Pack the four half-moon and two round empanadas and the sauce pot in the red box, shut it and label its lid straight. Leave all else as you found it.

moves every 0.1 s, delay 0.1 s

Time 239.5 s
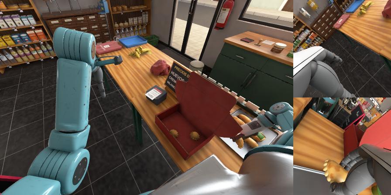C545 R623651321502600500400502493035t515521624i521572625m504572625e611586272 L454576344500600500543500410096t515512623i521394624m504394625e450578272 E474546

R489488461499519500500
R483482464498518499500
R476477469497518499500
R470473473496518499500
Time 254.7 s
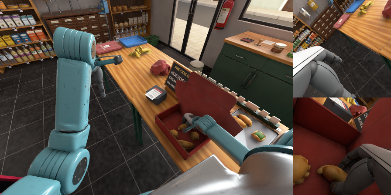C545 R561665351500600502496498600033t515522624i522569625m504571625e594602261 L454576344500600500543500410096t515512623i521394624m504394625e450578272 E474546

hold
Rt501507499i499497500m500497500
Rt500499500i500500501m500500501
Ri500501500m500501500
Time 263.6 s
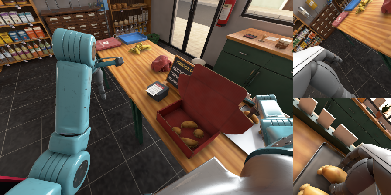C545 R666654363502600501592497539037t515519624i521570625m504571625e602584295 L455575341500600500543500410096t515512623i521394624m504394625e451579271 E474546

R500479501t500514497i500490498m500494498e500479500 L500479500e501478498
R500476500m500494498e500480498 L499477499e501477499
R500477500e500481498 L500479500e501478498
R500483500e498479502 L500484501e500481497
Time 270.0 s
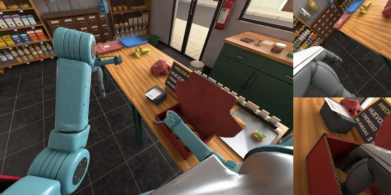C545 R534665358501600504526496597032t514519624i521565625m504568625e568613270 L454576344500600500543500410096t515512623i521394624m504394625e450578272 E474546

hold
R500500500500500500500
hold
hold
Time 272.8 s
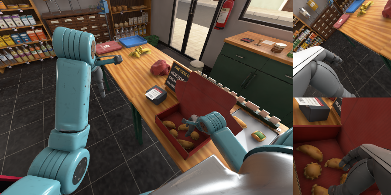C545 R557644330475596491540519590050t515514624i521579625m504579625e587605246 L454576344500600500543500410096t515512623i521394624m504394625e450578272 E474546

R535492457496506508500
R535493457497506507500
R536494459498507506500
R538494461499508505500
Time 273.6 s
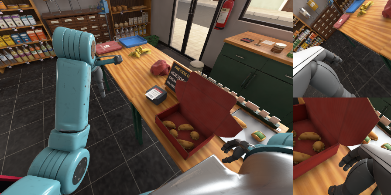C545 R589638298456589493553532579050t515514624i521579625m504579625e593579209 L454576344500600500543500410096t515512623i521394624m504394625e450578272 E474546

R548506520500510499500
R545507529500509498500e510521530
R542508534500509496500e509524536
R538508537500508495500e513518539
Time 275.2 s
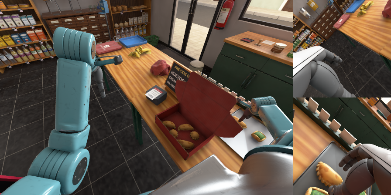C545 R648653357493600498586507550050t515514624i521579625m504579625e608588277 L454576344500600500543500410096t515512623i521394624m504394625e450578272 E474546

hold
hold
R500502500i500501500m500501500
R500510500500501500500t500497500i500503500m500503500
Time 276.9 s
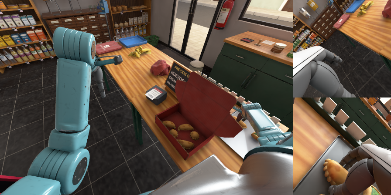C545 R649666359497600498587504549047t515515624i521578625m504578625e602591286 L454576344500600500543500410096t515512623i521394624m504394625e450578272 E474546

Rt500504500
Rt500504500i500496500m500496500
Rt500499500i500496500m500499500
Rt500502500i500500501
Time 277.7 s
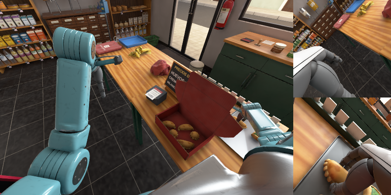C545 R649666359497600498587504549038t515520624i521573625m504574625e602591286 L454576344500600500543500410096t515512623i521394624m504394625e450578272 E474546

Ri499491499
hold
Ri500492498
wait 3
R500493499
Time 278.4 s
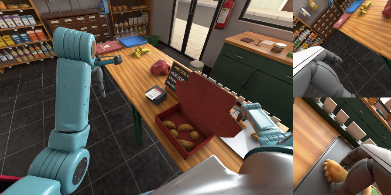C545 R649666359497600498587504549036t515521624i521572625m504572625e602591286 L454576344500600500543500410096t515512623i521394624m504394625e450578272 E474546

R501486497500499501500
R502479491501497502500
R502476482502494503500
R501479469503489504500
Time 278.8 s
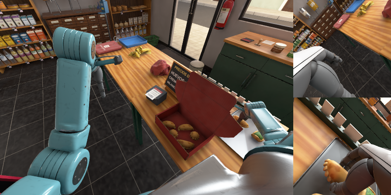C545 R650661358496600498586505551036t515521624i521572625m504572625e605590281 L454576344500600500543500410096t515512623i521394624m504394625e450578272 E474546

R498485457503485505500
R492492450503484505500e513489438
R485497448503485504500e506488438
R477499450503487502500e498490441
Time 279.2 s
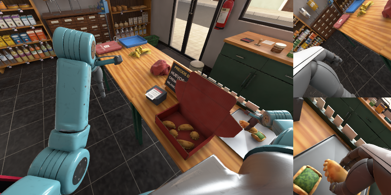C545 R648654341489599501574507567036t515521624i521572625m504572625e612587257 L453576344500600500543500410096t515512623i521394624m504394625e450578272 E474546

R471500452502489500500
R466501455502491499500
R463501457502492499500
R459500460501492499500
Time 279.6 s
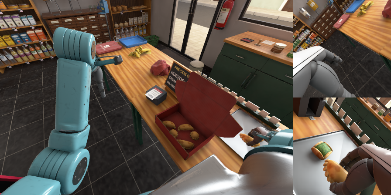C545 R636654320489599503562504579036t515521624i521572625m504572625e608583233 L453576344500600500543500410096t515512623i521394624m504394625e450578272 E474546

R457498464501493498500
R454497468501494498500
R451495472502494498500
R449492479502494498500
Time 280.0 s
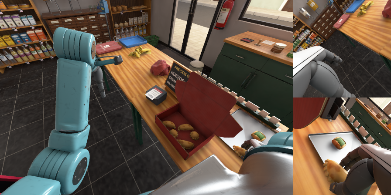C545 R618653304492600504553501585036t515521624i521572625m504572625e596582214 L453576344500600500543500410096t515512623i521394624m504394625e450578272 E474546

R447489488501495498500
R448486500500496499500e479504490
R449485512500496500500e495506502
R453485523499496500500e503515515
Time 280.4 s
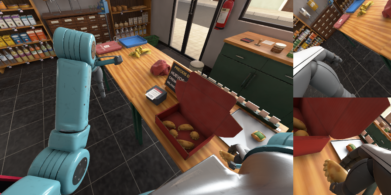C545 R596648299495600506547497588036t515521624i521572625m504572625e582583205 L454576344500600500543500410096t515512623i521394624m504394625e450578272 E474546

R457486532499496500500e509524529
R461489539499495500500e523527544
R465492544499495500500e525528555
R469495547498494500500e513531561
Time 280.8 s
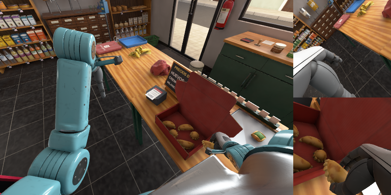C545 R577643312495600504541498591036t515521624i521572625m504572625e586592216 L454576344500600500543500410096t515512623i521394624m504394625e450578272 E474546

R472497549498494500500e501530562
R473499550498493499500e495525562
R474501550498493499500e492519562
R476503551498493499500
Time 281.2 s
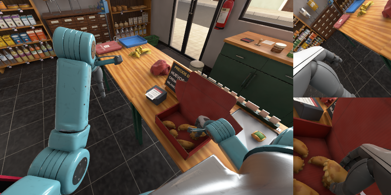C545 R564642333496600501533500594036t515521624i521572625m504572625e588604243 L454576344500600500543500410096t515512623i521394624m504394625e450578272 E474546

R477503551498493499500
R479503549499493498500
R481503544499494499500
R486502534499495499500t500513498
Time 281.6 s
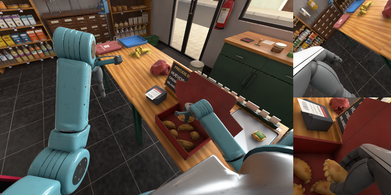C545 R554643354499600497523503597036t515521624i521572625m504572625e583608267 L454576344500600500543500410096t515512623i521394624m504394625e450578272 E474546

R491501523
R495501511501498500500
R498500503
hold
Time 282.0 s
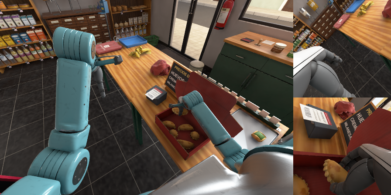C545 R550644365500600496518504598036t515521625i521572625m504572625e578608278 L454576344500600500543500410096t515512623i521394624m504394625e450578272 E474546

hold
R500512500
R501524500
R501532500
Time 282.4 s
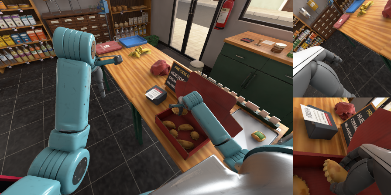C545 R550646365500600497518503598036t515521625i521572625m504572625e578608278 L454576344500600500543500410096t515512623i521394624m504394625e450578272 E474546

R500534500
R500534500
R500530500
R500522499
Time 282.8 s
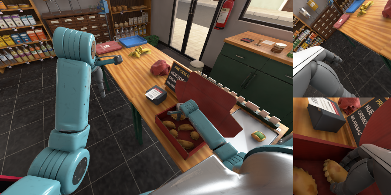C545 R550660365500600497518503598036t515521625i521572625m504572625e576609276 L454576344500600500543500410096t515512623i521394624m504394625e450578272 E474546

R500514499
R500507500
hold
hold
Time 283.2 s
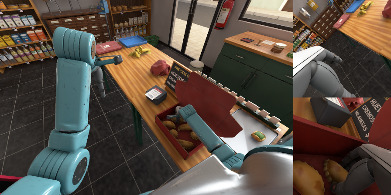C545 R550667365500600497518503598036t515521625i521572625m504572625e574610276 L454576344500600500543500410096t515512623i521394624m504394625e450578272 E474546

hold
R500500500
hold
hold
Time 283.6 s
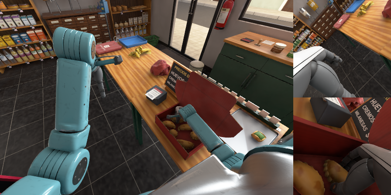C545 R550666365500600497518503598035t514521625i521572625m504572625e574610276 L454576344500600500543500410096t515512623i521394624m504394625e450578272 E474546

hold
R500500500
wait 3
Rt501509498i500495499m500497499
Rt500503500i500499500m500499500
Rt500499500i500501500m500501500
Rt500499500i500501500m500501500
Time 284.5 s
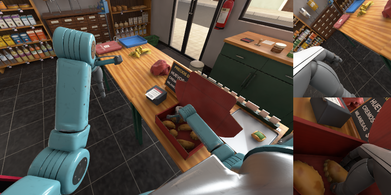C545 R550666365500600497518503598036t514520625i521572625m504572625e574610275 L454576344500600500543500410096t515512623i521394624m504394625e450578272 E474546

Rt500498500i500502500m500502500
Rt500498500i500502500m500502500
Rt500494500i500506500m500506500
Rt501495500i500504500m500505500
Rt501497500i500503500
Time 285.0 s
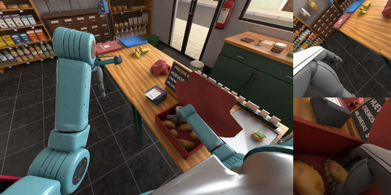C545 R550666365500600497518503598047t514515625i521577625m504578626e574610275 L454576344500600500543500410096t515512623i521394624m504394625e450578272 E474546

Rt501500500
R500498500
R500492499499499500500
R502484496499498501500
R504474491499497502500
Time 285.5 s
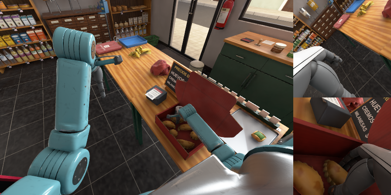C545 R550665365500600496517504598050t515514625i521579625m504580625e575610275 L454576344500600500543500410096t515512623i521394624m504394625e450578272 E474546

R505466484498495502500
R507460476497491504500
R510458469495488505500
R512459464494487506500
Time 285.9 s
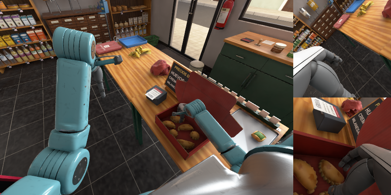C545 R552651358496600494509506599050t515514625i521579625m504580625e584607271 L454576344500600500543500410096t515512623i521394624m504394625e450578272 E474546

R514462462494486506500
R516465460494485506500
R517466459494485505500
R519468458494485505500
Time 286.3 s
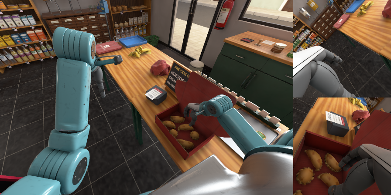C545 R558635342490598485488514598050t515514625i521579625m504580625e599599262 L453576344500600500543500410096t515512623i521394624m504394625e450578272 E474546

R522470458494485505500
R525473459494485505500
R528475459495486504500
R532477460497487503500
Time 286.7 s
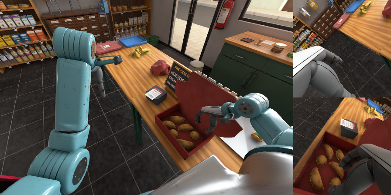C545 R567622323488596475465519592050t515514625i521579625m504580625e609589250 L453576344500600500543500410096t515512623i521394624m504394625e450578272 E474546

R535479462498488503500
R540482464499489504500
R544485467501490504500e494489467
R549490472504492503500
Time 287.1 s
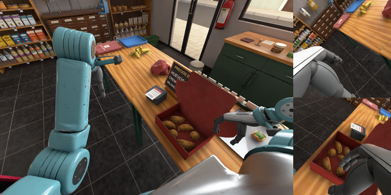C545 R581612307488595471448519583050t515514625i521579625m504580625e611581234 L454576344500600500543500410096t515512623i521394624m504394625e450578272 E474546

R552494479506492503500
R552499490508492502500
R549505503510492502500
R541510519512491501500
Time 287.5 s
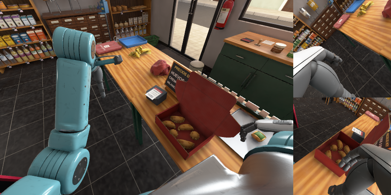C545 R602609298487597478437509577050t515514625i521579625m504580625e609578226 L454576344500600500543500410096t515512623i521394624m504394625e450578272 E474546

R531513533513490500500
R518515544512488499500
R508515550512488498500
R499513553511488497500
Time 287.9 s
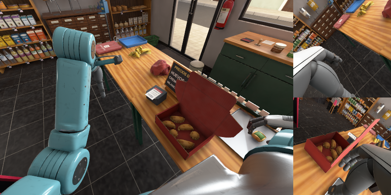C545 R616614311488599494426495567050t515514625i521579625m504580625e613580238 L454576344500600500543500410096t515512623i521394624m504394625e450578272 E474546

R492511553510488496500
R486508552509489496500
R482506551508489495500
R478505551507489494500
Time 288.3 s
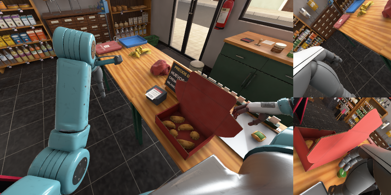C545 R613619334492599507415490551050t515514625i521579625m504580625e615582256 L454576344500600500543500410096t515512623i521394624m504394625e450578272 E474546

R475503550507490494500
R473502548507491494500
R471503547507491494500
R470504546506491494500
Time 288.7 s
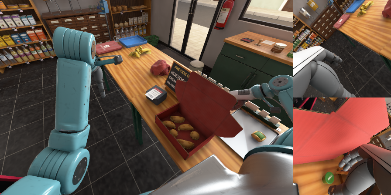C545 R603621356499599516407493536050t515514625i521579625m504580625e615580274 L454576344500600500543500410096t515512623i521394624m504394625e450578272 E474546

R471504543506491494500
R477506533505493495500
R483508522504496497500
R491506511
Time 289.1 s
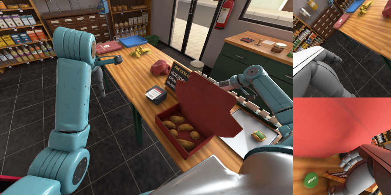C545 R592623374506597524403500524050t515514625i521579625m504580625e611577290 L454576343500600500543500410096t515512623i521394624m504394625e450578272 E474546

hold
R499501500500500500500
hold
hold
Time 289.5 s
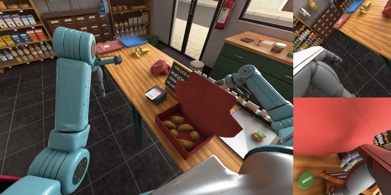C545 R590625377506597525403500523050t515514625i521579625m504580625e609578293 L453576344500600500543500410096t515512623i521394624m504394625e450578272 E474546

R500501500 L500501500
R500505500e501504500 L500505500e500505500
R500512500e500513500 L500512500e499513501
R500520500e498522500 L500520501e499520502
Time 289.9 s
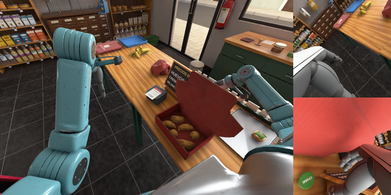C545 R590625377506597525403500523050t515514625i521579625m504580625e609577293 L454576343500600500543500410096t515512623i521394624m504394625e450578272 E474546

R500525500e496527500 L500525501e499525501
R500527500e496527501 L500528501e499527500
R500524500e497525501 L499524500e499525501
R500520500e499522501 L499520500e499522503
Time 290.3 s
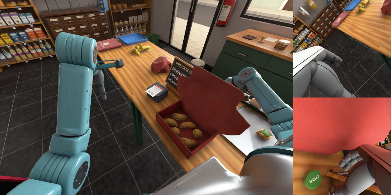C545 R591627375506597525403500523050t515514625i521579625m504580625e608579291 L454578342500600500543500410096t515512623i521394624m504394625e451579270 E474546

R500520500e499522501 L500520500e499522503
R500521500e499523501 L501521500e499522503
R500521500e498523501 L500521500e499523503
R500520500e499523501 L500520500e499522503
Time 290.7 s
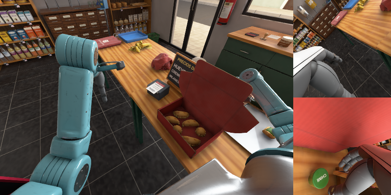C545 R592627373506597525403500523050t515514625i521579625m504580625e609580289 L455578340500600500543500410096t515512623i521394624m504394625e451580269 E474546

R500517500e499522500 L500517499e499520505
R500511499e500519500 L500510499e499516506
Re500511500 Le500507505
hold
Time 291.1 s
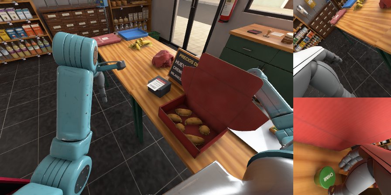C545 R593625371506597525403500523050t515514625i521579625m504580625e610581286 L456576337500600500543500410096t515512623i521394624m504394625e452580269 E474546

hold
hold
hold
R500507501t500497500i500503500m500503500
